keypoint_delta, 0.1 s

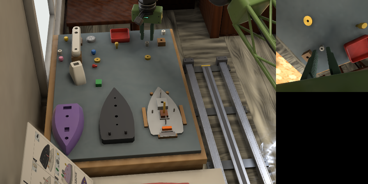R 31 1010 1496, 0 100 -1, -99 0 16, 26. Base. Camera 1054, 0 65 76, 100 0 0

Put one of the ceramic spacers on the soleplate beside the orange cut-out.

R501503500499499500499499500 B500500500
